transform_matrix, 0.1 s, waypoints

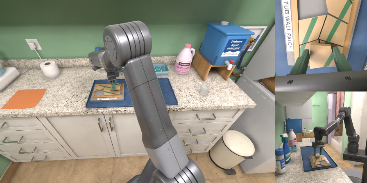R 351 530 945, 4 3 -100, 70 71 5, 48. Camera -99 48 1466, 62 41 -67, 55 -84 0
matrix: -0.712 0.701 0.039 0.351 0.702 0.711 0.030 0.530 -0.007 0.049 -0.999 0.945; gripper: 0.048

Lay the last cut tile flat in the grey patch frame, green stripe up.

matrix: -0.711 0.701 0.041 0.272 0.703 0.710 0.044 0.596 0.002 0.060 -0.998 0.942; gripper: 0.039
